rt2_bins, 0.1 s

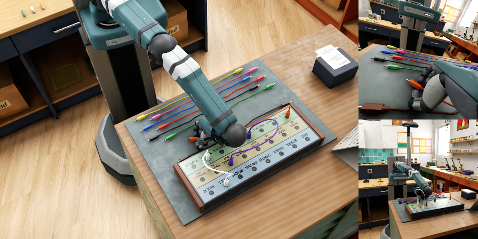R 571 115 5, -12 -44 -89, -97 25 0, 13, tips 18 27 106, 17 66 108, 6 44 74. Base. Camera 1245 -135 1147, -56 16 -81, 38 92 -7

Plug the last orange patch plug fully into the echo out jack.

0 128 128 128 128 128 128 235 128 131 128 129 124 128 128 128 128 128 128 128
